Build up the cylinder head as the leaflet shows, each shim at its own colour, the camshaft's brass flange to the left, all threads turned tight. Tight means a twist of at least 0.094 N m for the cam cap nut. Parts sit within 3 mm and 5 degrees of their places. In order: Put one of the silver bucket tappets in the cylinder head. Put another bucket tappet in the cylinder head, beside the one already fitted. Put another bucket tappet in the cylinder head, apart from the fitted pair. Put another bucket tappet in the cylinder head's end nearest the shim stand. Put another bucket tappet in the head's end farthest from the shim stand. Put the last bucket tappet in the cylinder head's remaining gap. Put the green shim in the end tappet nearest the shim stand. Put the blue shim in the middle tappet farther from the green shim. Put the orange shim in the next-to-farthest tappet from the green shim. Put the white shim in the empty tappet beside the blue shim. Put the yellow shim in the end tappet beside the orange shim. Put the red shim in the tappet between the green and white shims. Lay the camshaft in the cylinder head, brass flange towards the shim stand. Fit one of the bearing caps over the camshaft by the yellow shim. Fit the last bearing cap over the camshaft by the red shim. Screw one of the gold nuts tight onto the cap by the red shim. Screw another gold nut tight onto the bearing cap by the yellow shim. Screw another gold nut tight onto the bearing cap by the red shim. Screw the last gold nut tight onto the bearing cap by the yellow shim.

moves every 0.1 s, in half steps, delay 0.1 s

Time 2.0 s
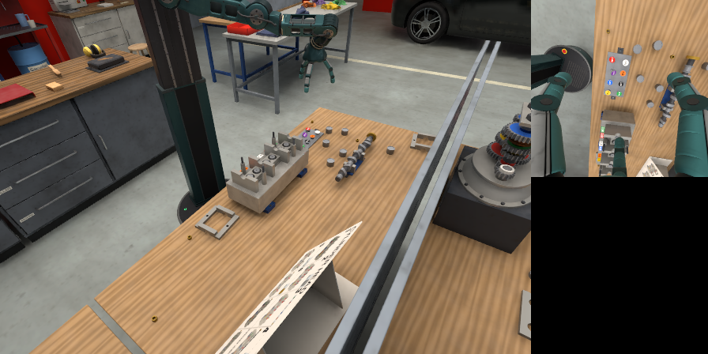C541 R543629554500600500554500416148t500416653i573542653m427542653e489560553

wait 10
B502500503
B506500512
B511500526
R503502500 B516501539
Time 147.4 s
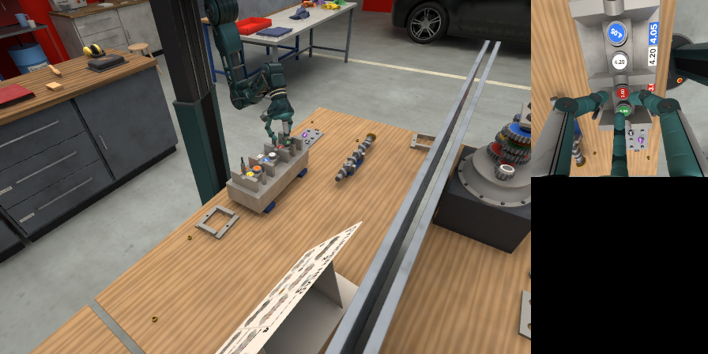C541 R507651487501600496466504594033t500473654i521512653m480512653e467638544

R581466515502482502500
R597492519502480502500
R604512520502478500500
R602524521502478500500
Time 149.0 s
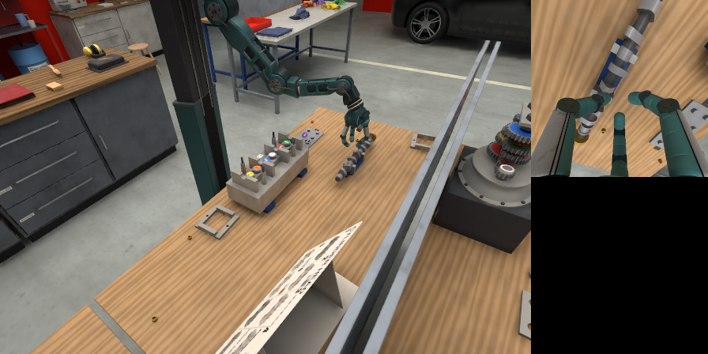C541 R581677502499600500420499560031t500476653i521512653m480512653e506619538

R500518498
hold
hold
hold
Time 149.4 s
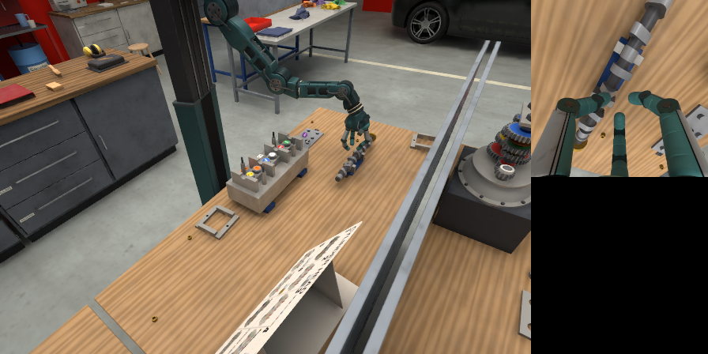C541 R581679502500600500420500560031t500476653i521512653m480512653e506619538

Rt500493500i496498501m504498501
Rt500492500
Rt500492500i496498501m504498501
Rt500491500i495497499m505497500
Rt500491500i494497499m505497499
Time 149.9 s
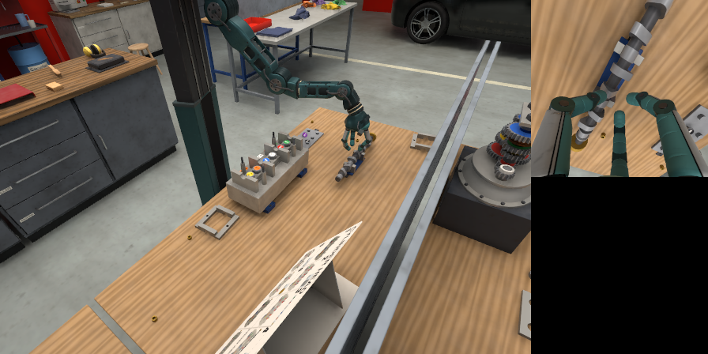C541 R581679502500600500420500560031t500466653i516509654m484509654e506619538

Rt500490500i494497499m505497499
Rt500490500i496498499
Rt500490499
hold
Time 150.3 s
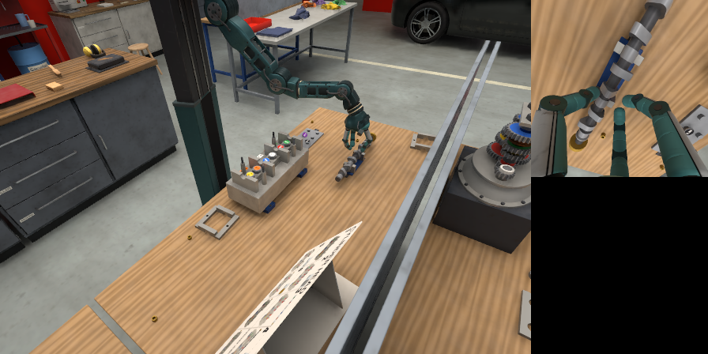C541 R581679502500600500420500560031t500455653i511506653m489506653e506619538

Rt500497500
hold
hold
R502510500
R504520497
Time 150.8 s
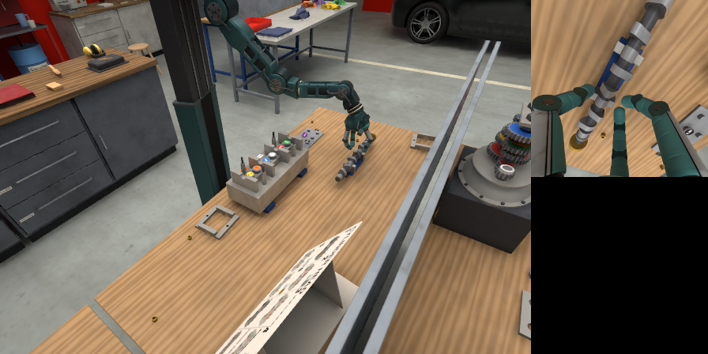C541 R581680502500600500420500560033t500450653i511506653m489506653e506619538

R504528497
R502532500
R500532500
R500526500
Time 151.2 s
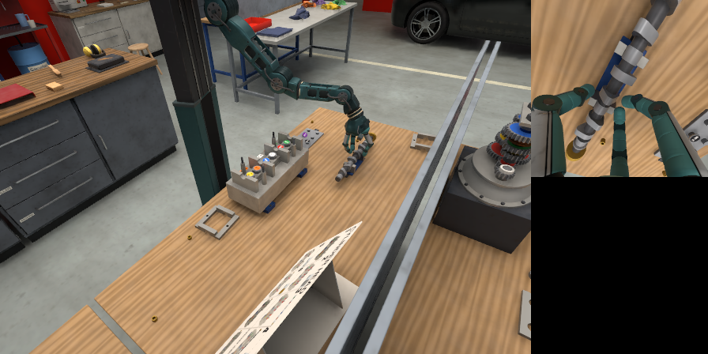C541 R581687501500600500420500560033t500450653i511506653m489506653e507617537

R500518500
R500512500
R500508500
hold
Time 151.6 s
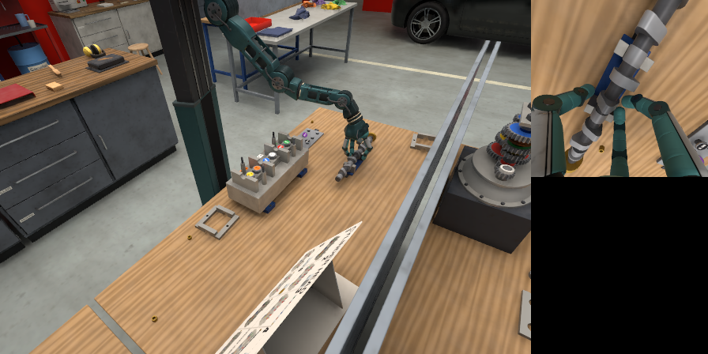C541 R581690501500600500420500560033t500450653i511506653m490506653e508617537

hold
Rm499501500
Rt500503500i497498500m502499500
Rt500505500i495497500m504498500
Rt500505500
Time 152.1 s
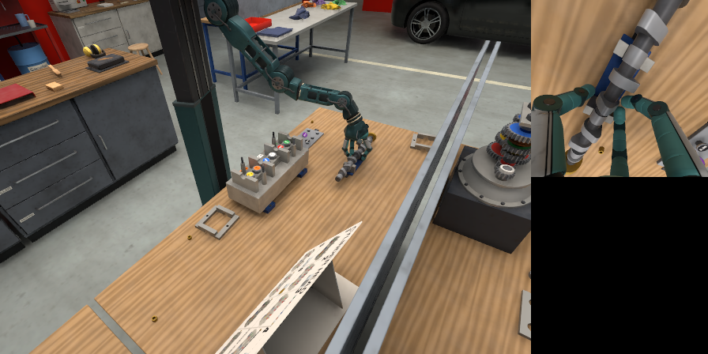C541 R581690501500600500420500560027t500453653i508505653m492505653e508617537

Rt500505500i495497500m504497500
Rt500505500m504498500
Rt500505500
Rt500505500
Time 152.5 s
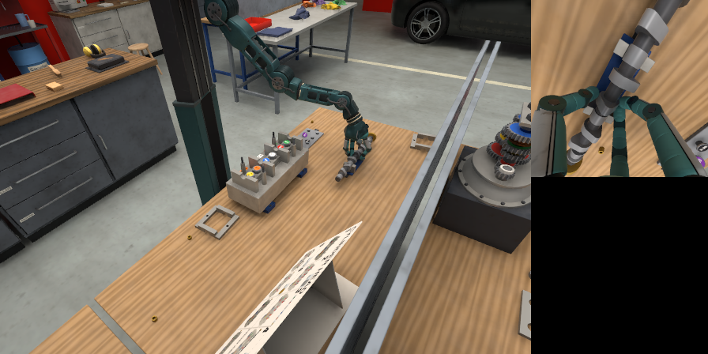C541 R581690501500600500420500560022t500458653i507504654m493504654e508617537

Rt500507499i489494494m510494494
Rt500518494i476486482m523487482
Rt500529489i466480468m534481469
Rt500531488i464479465m535480466
Ri464479465m536479466
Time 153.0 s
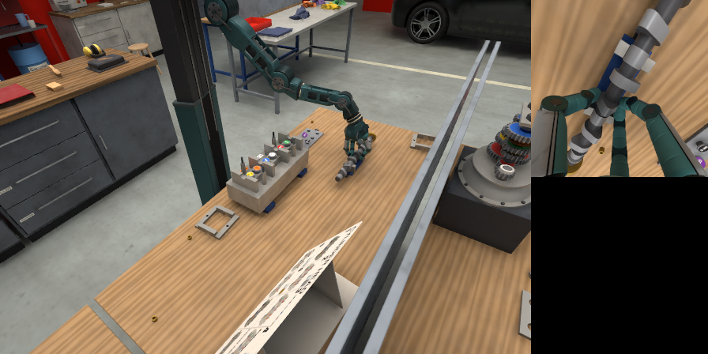C541 R581690501500600500420500560017t500462652i505503653m495503653e508617537

Rt500530488
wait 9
R498496502
R498492502
R498486502
R498478502
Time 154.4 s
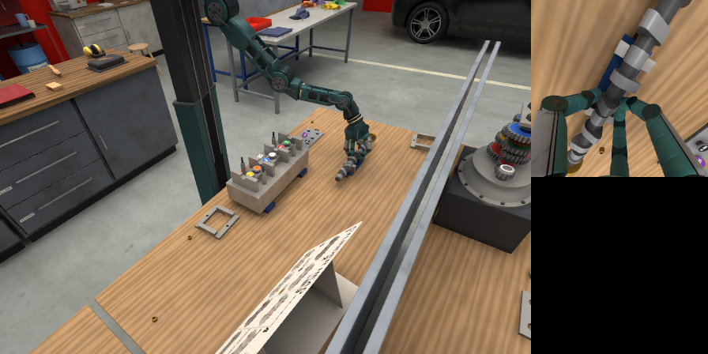C541 R581690501499600500420499560017t500462652i505503653m495503653e508617537

R498470502
R498462502
R498452500
R499446494497502496500
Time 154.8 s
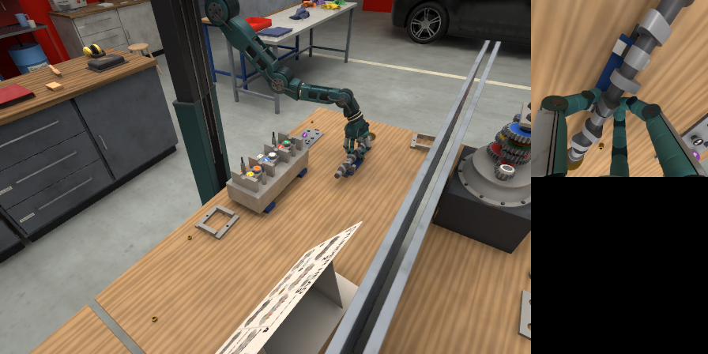C541 R581684502499600501420499560017t500462652i505503653m495503653e507618537

R494434489497508496500
R483432478500512498500
R469436468500512498500
R458442457498514498500
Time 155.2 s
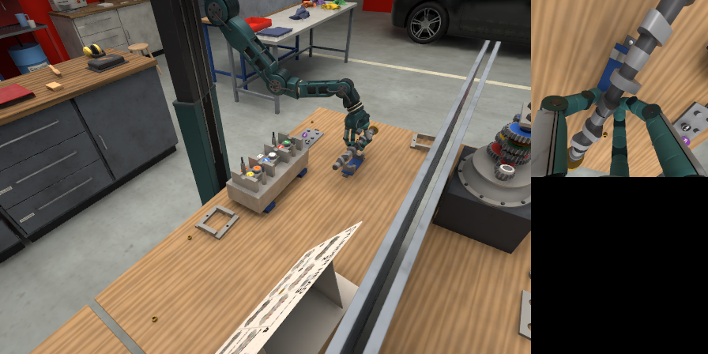C541 R576673496499600501425499566017t500462652i505503653m495503653e504620536

R451442452498516498500
R449446448500518498500
R448452446500518498500
R448456444498516498500
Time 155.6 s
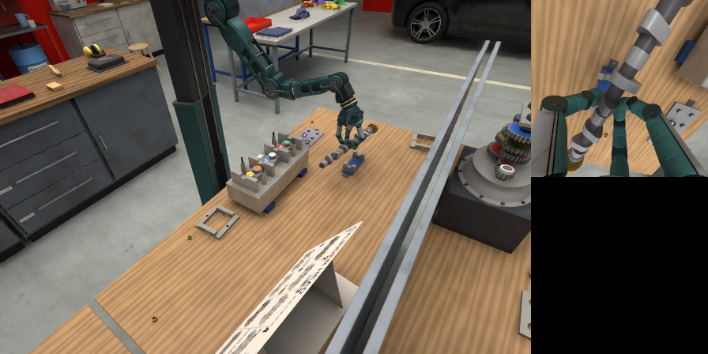C541 R566665486500600501433499575017t500462652i505503653m495503653e499621532

R446456445498516498500
R444458447498516500500
R444460447498516500500
R444462445498516498500
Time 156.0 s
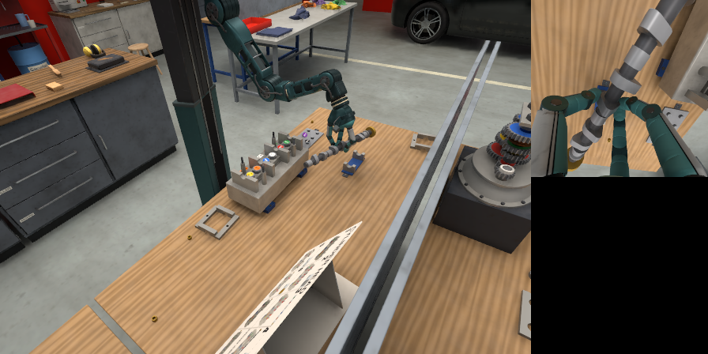C541 R555658474499600501443499582017t500462652i505503653m495503653e496622527

R444462445498516498500
R444462445498516498500
R444462445498516500500
R444462445498516500500
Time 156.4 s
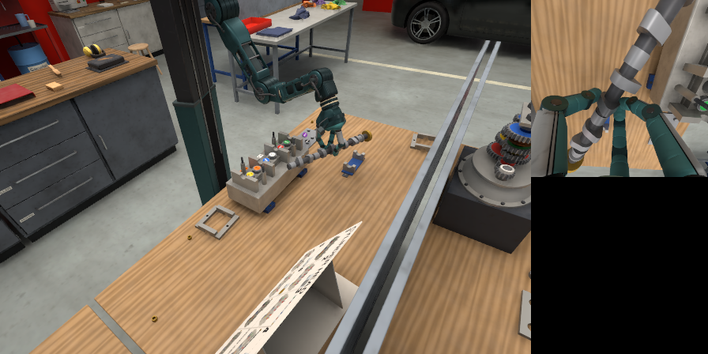C541 R543652461500600501453499589017t500462652i505503653m495503653e492620520

R444462447498518500500
R444462447498518498500
R444462447498516498500
R446464447498514500500
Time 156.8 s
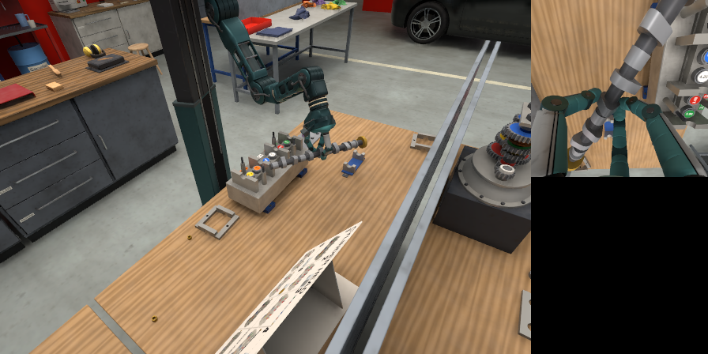C541 R531646449500600501465499594017t500462652i505503653m495503653e489617513

R449464450498514500500
R456468457498514498500
R463472467496512499500
R479478483
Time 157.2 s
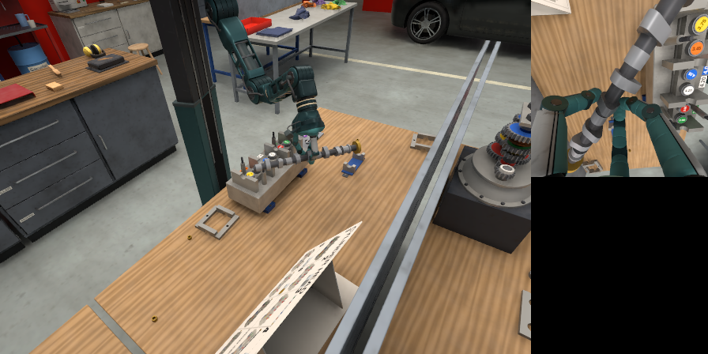C541 R522642439500600501475499597017t500462652i505503653m495503653e486613507

hold
hold
hold
R498490502
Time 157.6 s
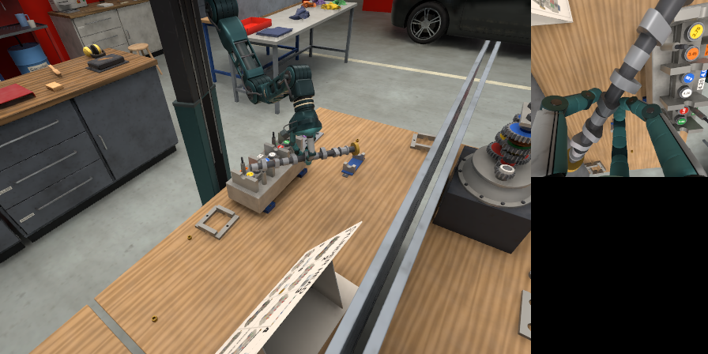C541 R521641438500600500475500597017t500462652i505503653m495503653e486613506

hold
R496488503
R497486504
R497488504
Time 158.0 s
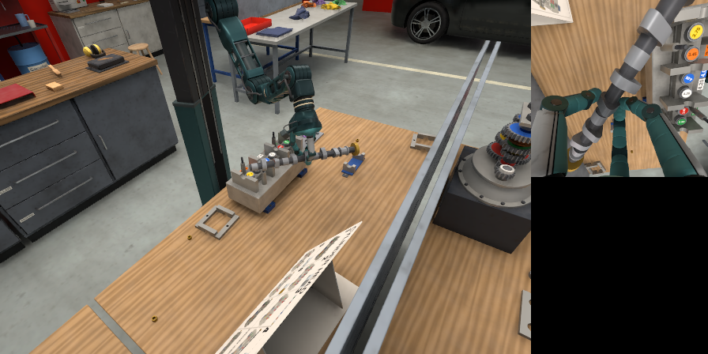C541 R521641438500600500475500597017t500462652i505503653m495503653e486613506

hold
hold
hold
B502500505
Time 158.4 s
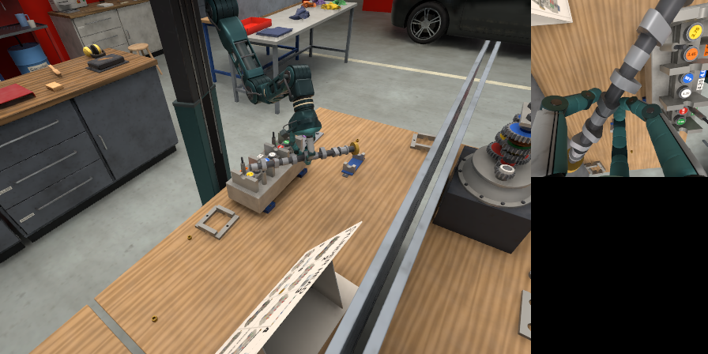C541 R521641438500600500475500597017t500462652i505503653m495503653e486613506

B507500519
R503488504 B514500538
B519501551
R511492507 B520501553
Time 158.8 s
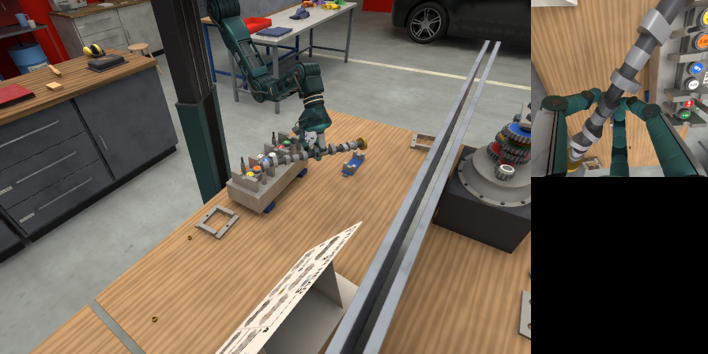C541 R537640446500600500466500594017t500462652i505503653m495503653e496613510

B517501542
B510500524
B500500510
R480484495 B488500512
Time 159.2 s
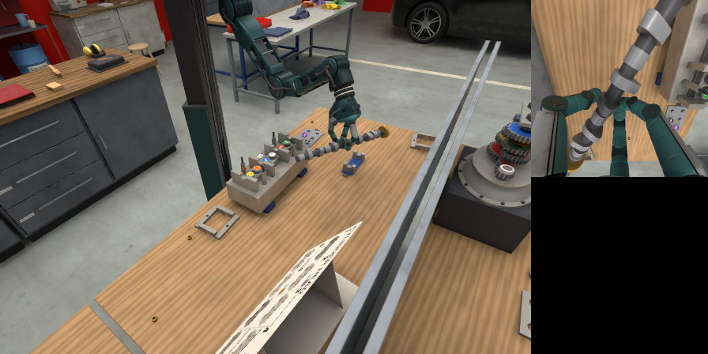C541 R553641455499600500458500591017t500462652i505503653m495503653e506613515

B476500526
R494486504 B465499543
R499486510 B455498556
R499486512 B448497565
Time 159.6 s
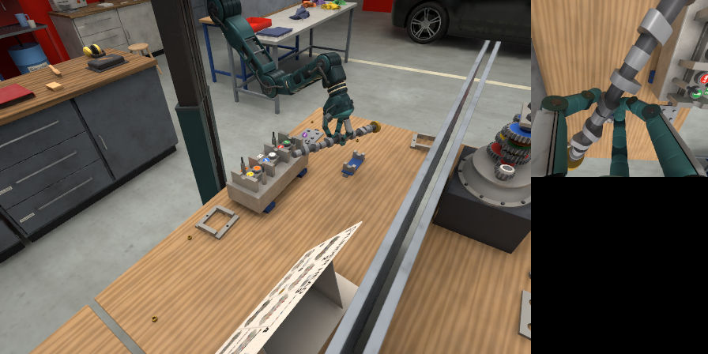C541 R550641472500600500446500584017t500462652i505503653m495503653e497613523

B443496570
B441496572
B442496569
R497490497 B446496566
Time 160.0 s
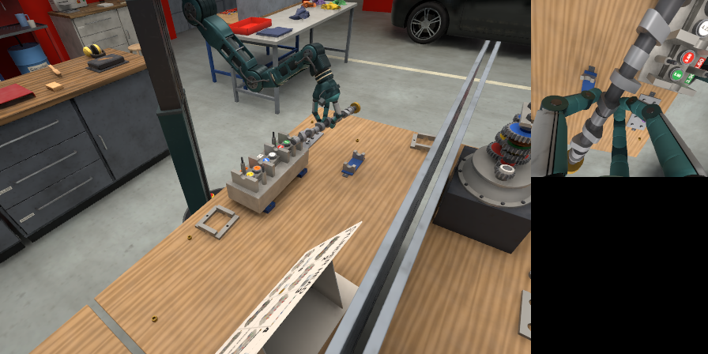C541 R542640494500600500431500572017t500462652i505503653m495503653e479613536

B451497559
B459498548
B470498536
R501492498 B482499523
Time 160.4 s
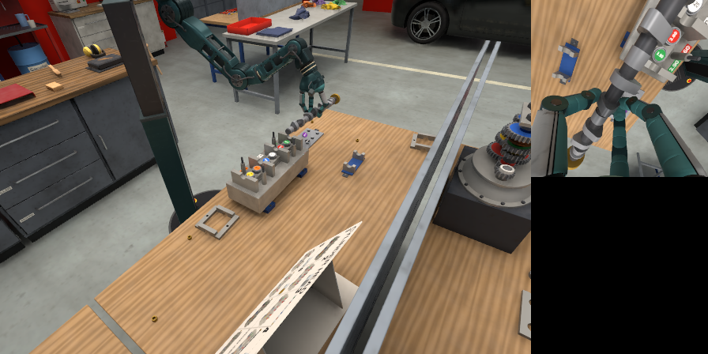C541 R533640512500600500420500560017t500462652i505503653m495503653e465613543

R502492497 B492499508
B491499503
B481499508
B466499514
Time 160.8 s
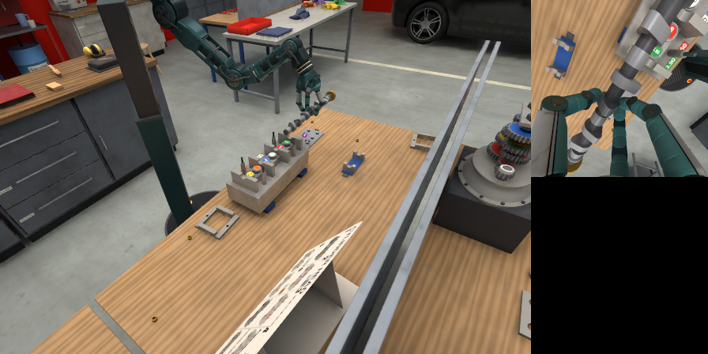C541 R530642514499600500418499558017t500462652i505503653m495503653e460613542

B454499517
B445499520
R485482497 B440498523
B438498525
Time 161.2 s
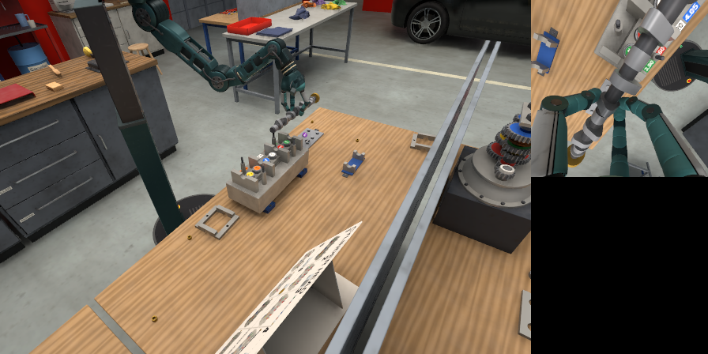C541 R508640513500600500415500552017t500462652i505503653m495503653e440613538

B440498523
B445499521
B453499518
R497490500 B462499515
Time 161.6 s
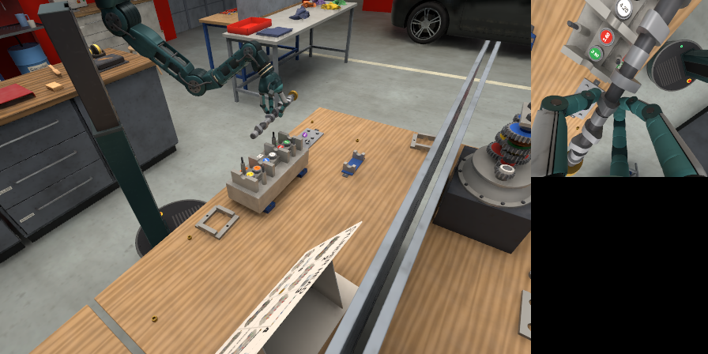C541 R490640512500600500411500546017t500462652i505503653m495503653e419613532

B474499510
R503492503 B489500503
hold
hold
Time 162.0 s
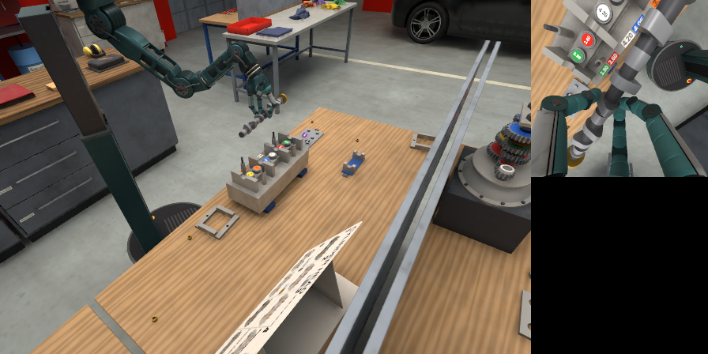C541 R486640510500600500411500546017t500462652i505503653m495503653e413613529

hold
hold
hold
hold
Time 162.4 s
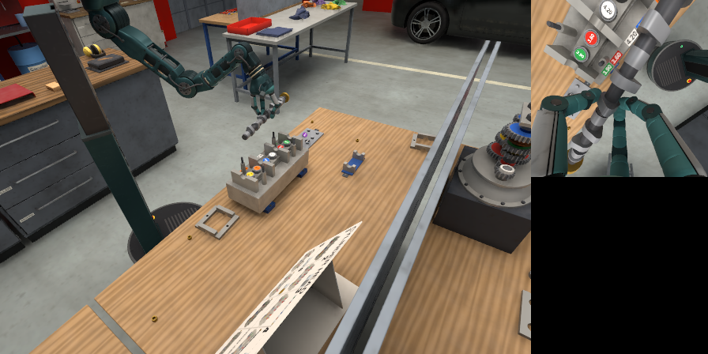C541 R487640511500600500411500545017t500462652i505503653m495503653e413613530

hold
hold
hold
R498492490498502499500
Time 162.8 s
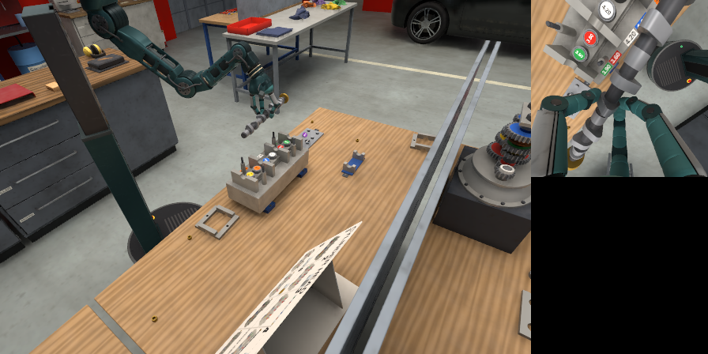C541 R487641511500600500411500545017t500462652i505503653m495503653e413613530

R497492476500504497500
R499494462500504497500
R501498453501506498500
R505500443500508500500
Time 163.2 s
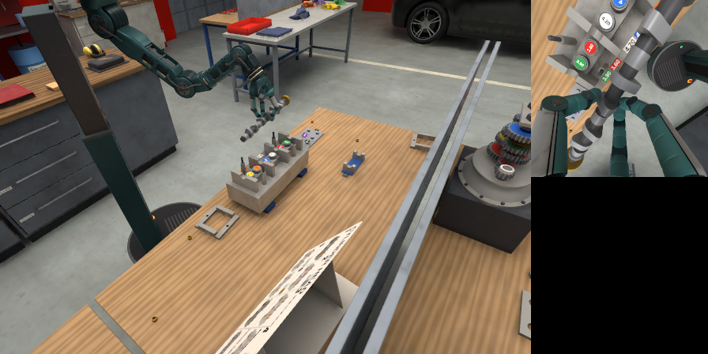C541 R488642503499600501413499549017t500462652i505503653m495503653e414612526

R507502437498508499500
R507502432498510499500
R505506427500510500500
R505508430500510497500
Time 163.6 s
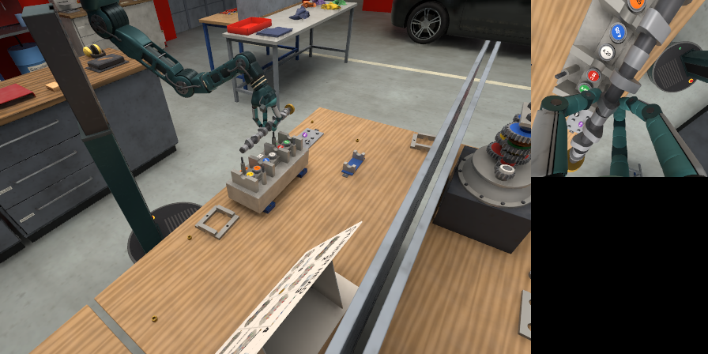C541 R490645489498600501416498554017t500462652i505503653m495503653e416607519

R504512440500508497500
R503516457498506499500
R502516470498506499500
R499516486
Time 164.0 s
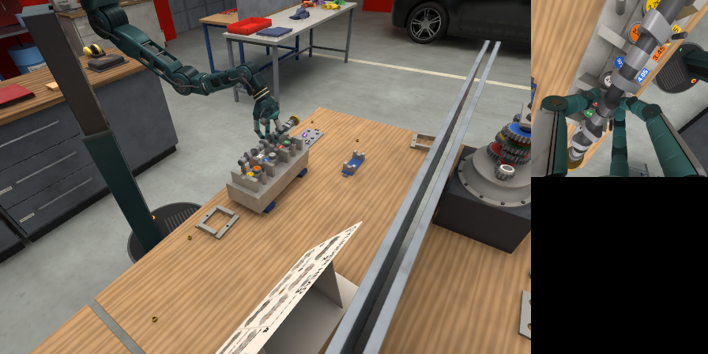C541 R491652478497600502420497559017t500462652i505503653m495503653e417603513

R498510496498502496500
R497502503
hold
hold
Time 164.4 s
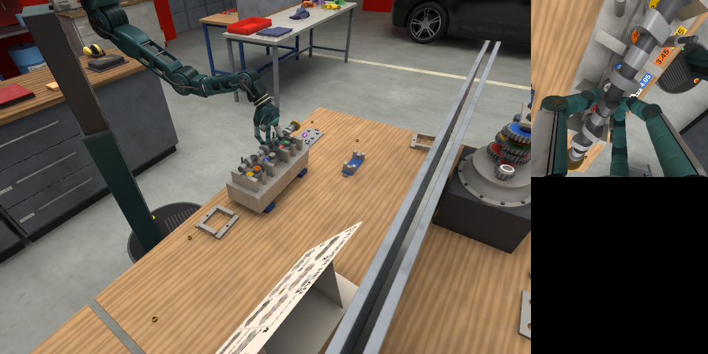C541 R491654478498600502420498560017t500462652i505503653m495503653e417603513

hold
hold
hold
R497490500501500498500
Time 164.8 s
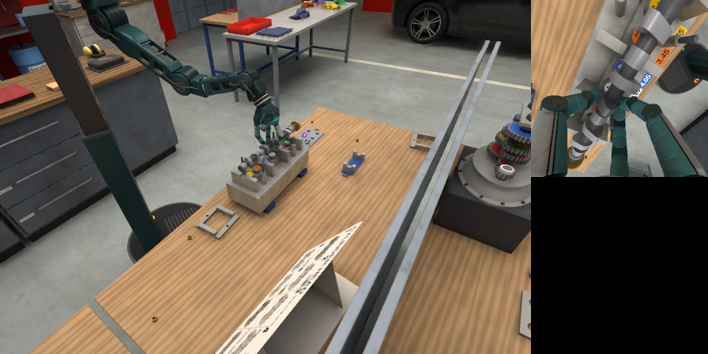C541 R491654478498600502420498560017t500462652i505503653m495503653e417603513

R498494499507500498500
R500498497510500498500
R500500497
R498500499
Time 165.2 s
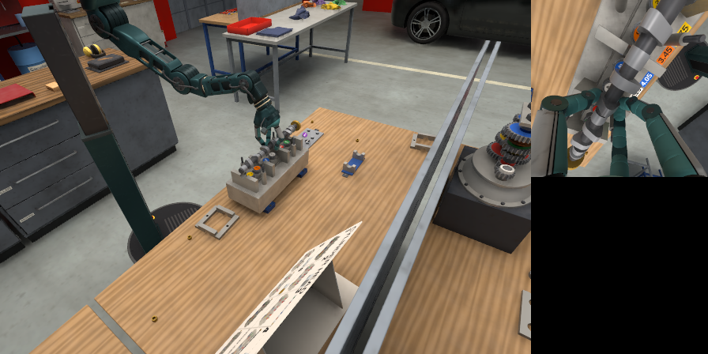C541 R491656478498600507420494559017t500462652i505503653m495503653e418601511

R497498500
R496500502
R496500502
R497500500
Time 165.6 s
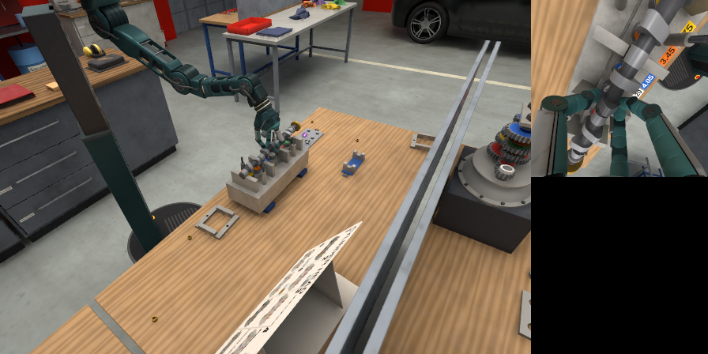C541 R491658478498600507420494559017t500462652i505503653m495503653e417601511

R498500499
R497500500
R499498502
R499498502
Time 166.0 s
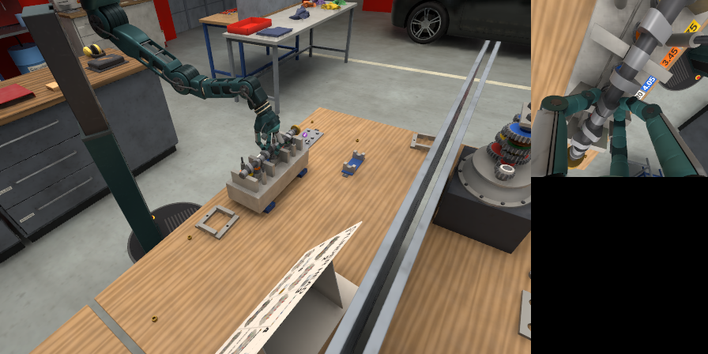C541 R491661478498600507420494559017t500462652i505503653m495503653e417601511

R499496502
hold
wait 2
R497490500
R497498500498500499500t500503498
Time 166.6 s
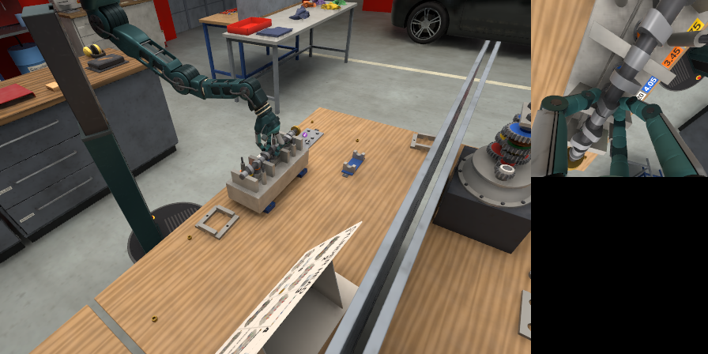C541 R491661478498600507420494559017t500462652i505503653m495503653e417601512

Rt500477499
Rt500475499
R501498498500500500500t500474498
R501504498t500497500i464479465
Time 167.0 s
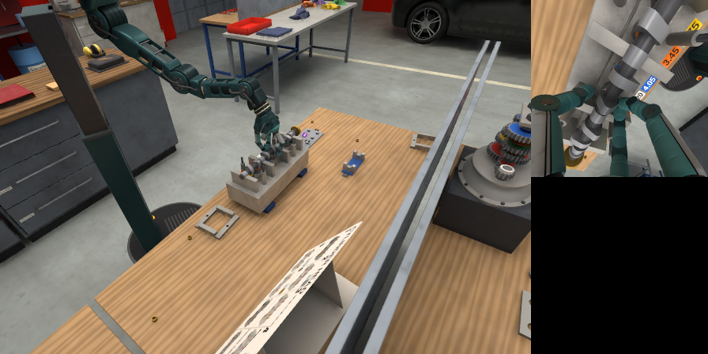C541 R491661478499600506420495559031t500440651i505503653m495503653e418601512

Rt500509501
Rt500512502
Rt500508501
hold
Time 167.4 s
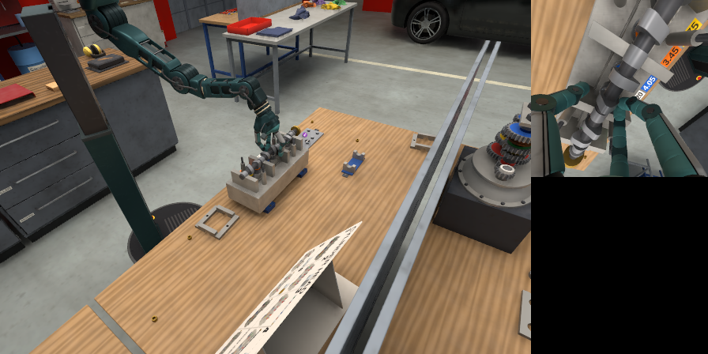C541 R491661478499600507420495559027t500446652i505503653m495503653e417601512

hold
hold
R497504500
R495502503
R496496502
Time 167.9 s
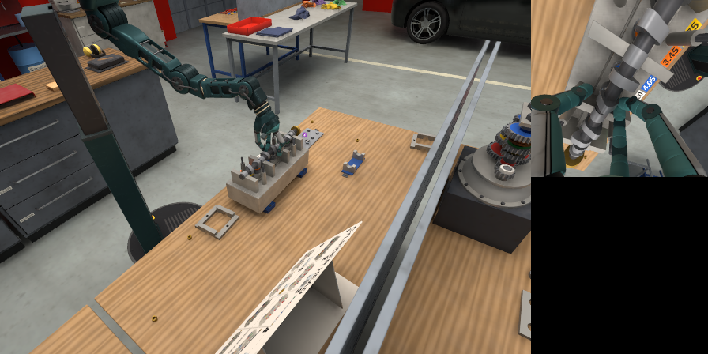C541 R491660478499600506420495559026t500448652i505503653m495503653e417602512

R496490502
R496478502497500500500
R495466503493500499500
R496460505492500501500
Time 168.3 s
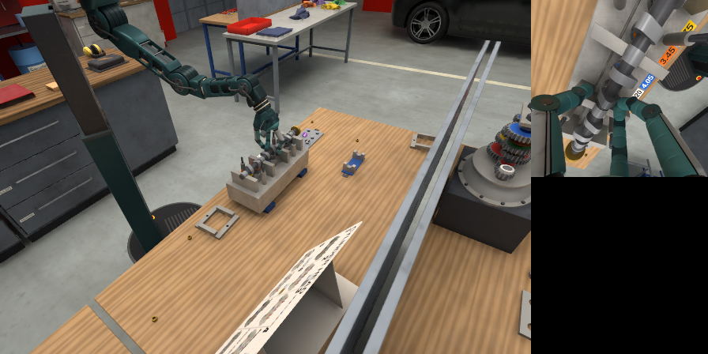C541 R490655478500600504420497560026t500448652i505503653m495503653e416604513

R497460503493500499500
R499474502496500499500
hold
hold
